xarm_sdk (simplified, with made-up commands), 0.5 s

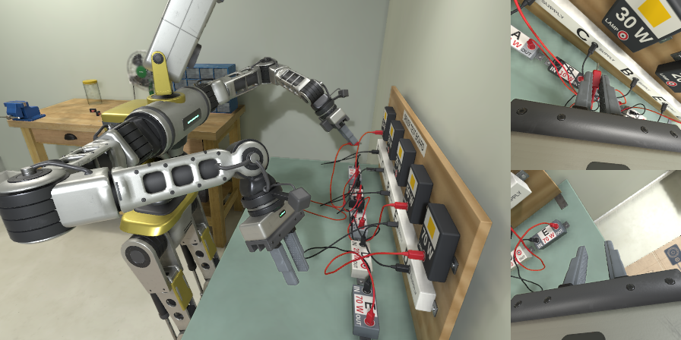R 452 -380 1083, 44 -17 -88, -36 -93 0, 27. L 559 240 1093, 67 1 -74, 33 -90 28, 12. Base. Camera 491 -785 1474, -22 87 -44, 97 24 -3
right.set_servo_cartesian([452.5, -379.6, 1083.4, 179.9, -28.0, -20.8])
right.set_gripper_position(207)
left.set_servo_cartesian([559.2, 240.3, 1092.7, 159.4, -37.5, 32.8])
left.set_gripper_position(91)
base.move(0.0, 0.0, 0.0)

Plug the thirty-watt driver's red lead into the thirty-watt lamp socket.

left.set_servo_cartesian([622.7, 234.1, 1081.6, 154.1, -39.7, 18.4])
left.set_gripper_position(0)
base.move(0.2, 0.0, 0.0)
